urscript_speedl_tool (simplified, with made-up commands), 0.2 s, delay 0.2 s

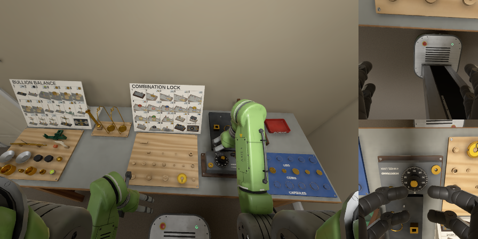R 204 588 277, 0 100 0, -100 0 2, 23, tips 18 -20 131, 18 20 131, -18 20 131, -18 -20 131. L -182 669 85, 0 100 0, 100 0 -2, 126, tips 18 74 147, 18 -74 147, -18 -74 147, -18 74 147. Base. Camera 789, 0 79 61, 100 0 0

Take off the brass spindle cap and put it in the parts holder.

right: speedl(in_tool([0.001, -0.002, 0.000, 0.00, 0.00, 0.00]), a=5)
right: rq_move(207)
right: set_thumb([0.000, 0.000, 0.000])
right: set_index([0.000, 0.000, 0.000])
right: set_middle([0.000, 0.000, 0.000])
right: set_ring([0.000, 0.000, 0.000])
left: speedl(in_tool([0.000, 0.000, 0.000, 0.00, 0.00, 0.00]), a=5)
left: rq_move(0)
left: set_thumb([0.000, 0.000, 0.000])
left: set_index([0.000, 0.000, 0.000])
left: set_middle([0.000, 0.000, 0.000])
left: set_ring([0.000, 0.000, 0.000])
set_base([0.022, 0.016, -0.01])
